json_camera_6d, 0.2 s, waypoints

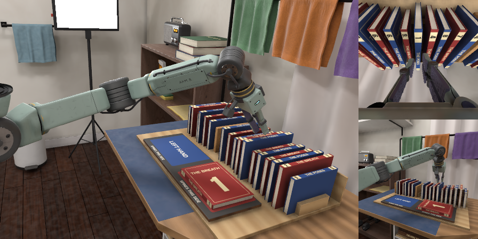R 252 23 912, 47 69 54, -43 -36 83, 19. Base. Camera 526, 5 -93 -36
{"arm": {"position": [0.252, 0.023, 0.912], "rotation": [-0.768, 0.627, -0.131, -0.432, -0.355, 0.829], "gripper": 0.019}, "base": [0.000, 0.000, 0.000]}

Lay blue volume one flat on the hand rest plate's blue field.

{"arm": {"position": [0.271, 0.050, 0.933], "rotation": [-0.768, 0.627, -0.128, -0.431, -0.358, 0.829], "gripper": 0.019}, "base": [0.000, 0.000, 0.000]}
